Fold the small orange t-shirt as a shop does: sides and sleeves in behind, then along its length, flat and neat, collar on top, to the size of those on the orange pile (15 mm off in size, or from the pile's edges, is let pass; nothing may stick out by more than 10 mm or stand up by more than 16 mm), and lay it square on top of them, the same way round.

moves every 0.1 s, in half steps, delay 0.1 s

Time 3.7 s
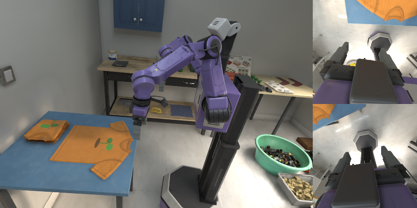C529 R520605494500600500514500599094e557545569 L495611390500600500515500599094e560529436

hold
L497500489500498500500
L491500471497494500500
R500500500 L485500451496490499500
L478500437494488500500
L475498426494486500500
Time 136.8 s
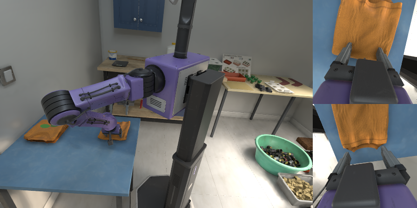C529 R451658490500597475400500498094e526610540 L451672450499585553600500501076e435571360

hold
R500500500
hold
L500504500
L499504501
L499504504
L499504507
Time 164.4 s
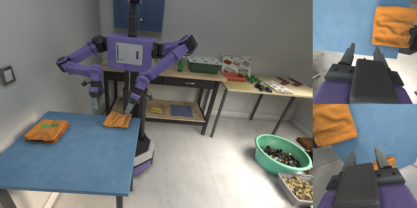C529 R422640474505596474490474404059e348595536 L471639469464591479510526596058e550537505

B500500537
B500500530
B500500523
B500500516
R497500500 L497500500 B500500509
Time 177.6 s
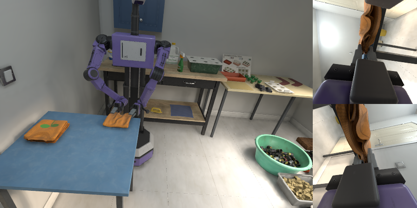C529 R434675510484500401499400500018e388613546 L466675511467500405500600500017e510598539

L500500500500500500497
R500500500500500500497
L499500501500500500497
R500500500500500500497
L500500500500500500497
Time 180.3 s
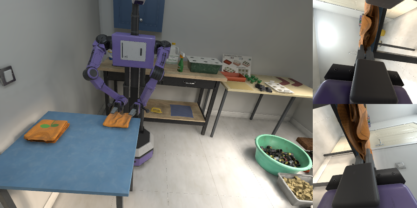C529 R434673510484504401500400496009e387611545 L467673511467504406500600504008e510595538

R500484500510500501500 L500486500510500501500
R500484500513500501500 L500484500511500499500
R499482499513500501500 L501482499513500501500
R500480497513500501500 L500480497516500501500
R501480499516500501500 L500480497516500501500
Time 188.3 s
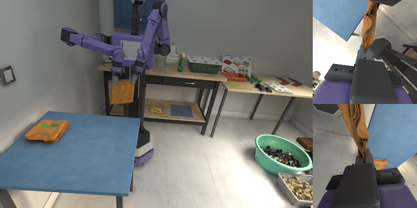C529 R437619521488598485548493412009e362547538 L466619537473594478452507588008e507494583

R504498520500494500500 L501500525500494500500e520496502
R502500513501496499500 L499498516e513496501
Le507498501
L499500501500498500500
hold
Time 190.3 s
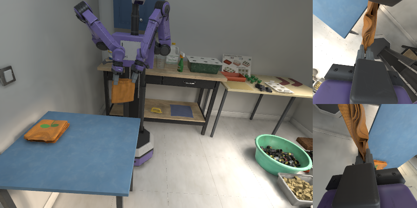C529 R438619523488598486551493414009e389506555 L466618540474594477450507586008e509494583

Re597450569
Re594462569
R499498499e582474561
hold
hold
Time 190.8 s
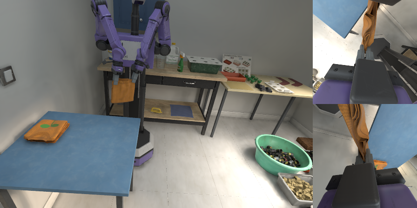C529 R438618523488598485550493414009e408498568 L467618540474594477450507586008e509494583

hold
hold
hold
hold
R501500501 B500500498
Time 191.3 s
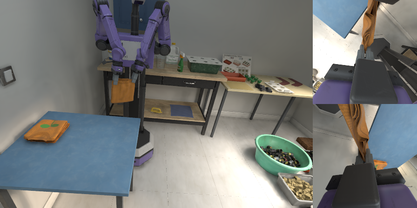C529 R437618523488598485550493414009e408498568 L466618540474594477450507586008e509494583

B500500489
B500500475
R497500500 B500500460
B500500448
B500500439
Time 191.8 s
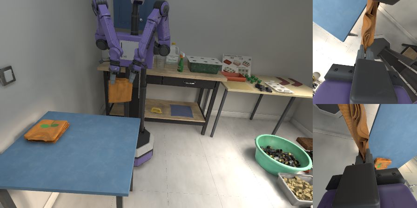C529 R428619526487598487541493409009e403498573 L459619540471594480459507591008e505494578

L497500500 B500500431
R499500501 B500500426
B500500423
B500500423
B500500426
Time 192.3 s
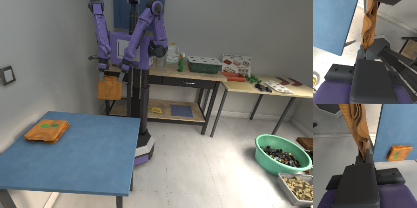C529 R404619538484598491516493401009e393498590 L438619543467594488484507599008e493494568

B500500431
B500500439
B500500449
B500500462
B500500476
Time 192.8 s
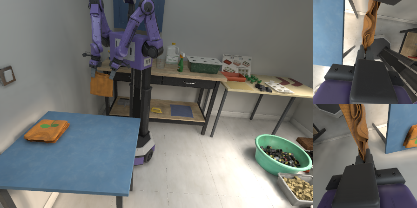C529 R389619551482598494495493400009e389498605 L422619550465594495505507600008e482494562

R503498497 L503500500 B501500489
B506500498
B517500501
B531500501
B544500500
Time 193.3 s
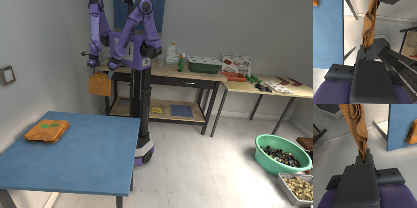C529 R385618548482598494493493401009e385498600 L419618546465593495507508599008e477494556

B554500500
B561500499
B564500499
R501500501 B563500499
B560500500
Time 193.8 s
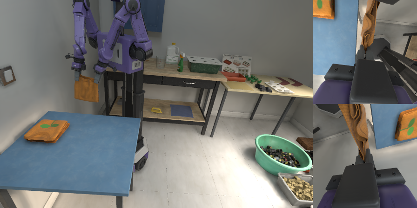C529 R367619521482598495493493400009e368498574 L401619518465594496507507600008e460494530

B554500500
L501498501 B545500500
B533500499
B519500499
R505496507499500501500
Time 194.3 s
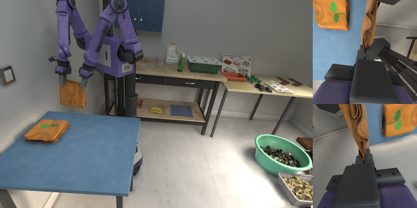C529 R355619502483598495493494400009e357498557 L388619500465594497507506600008e449494512

hold
R505496507
hold
hold
hold
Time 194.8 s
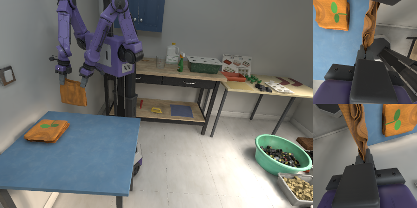C529 R356618503482598494493493400009e357498557 L389618501465594496507507599008e449494512

hold
hold
hold
hold
hold
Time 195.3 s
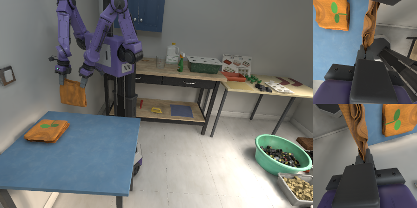C529 R356618504482598494493493400009e357498557 L389618501465594496507507599008e449494512

hold
hold
hold
hold
hold
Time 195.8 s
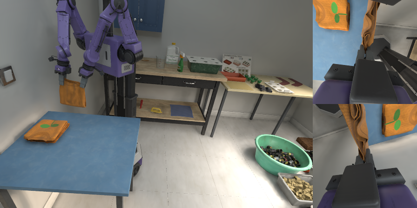C529 R356618503482598494493493400009e357498557 L389618501465594496507507599008e449494512

hold
hold
hold
hold
hold
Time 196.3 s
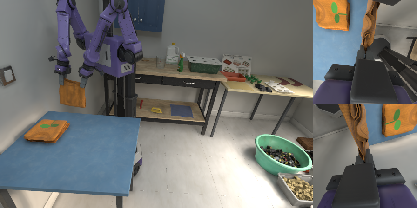C529 R356618503482598495493493400009e357498557 L389618501465594496507507599008e449494512

hold
hold
B506500500
B520500500
B535500500
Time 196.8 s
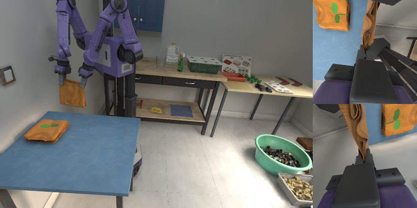C529 R355618502482598494493493401009e355498554 L388618499465593496507507599008e447494509

B541500500
B537500500
B522500500
B508500500
B502500502
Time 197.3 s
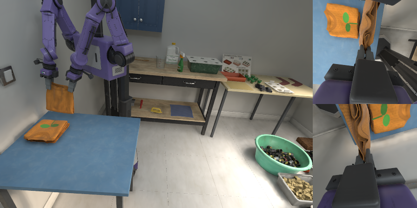C529 R344620486483598496493494400009e347498542 L378619483466594497507506600008e439494497

B503500505
B506500508
B508500509
B510500509
B510500509
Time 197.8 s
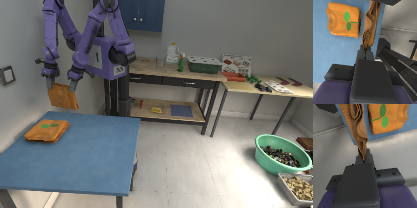C529 R346619484482598494495493400009e346498539 L379619483465594495505507600008e439494496

B510500509
B508500508
B506500507
B504500504
hold
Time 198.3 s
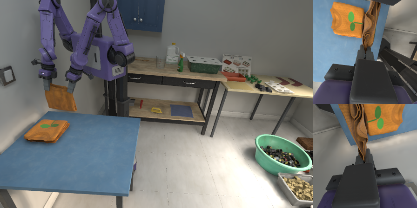C529 R346618479482598494498493400009e344498532 L379618478465594494502507600008e438494492

hold
hold
hold
hold
hold
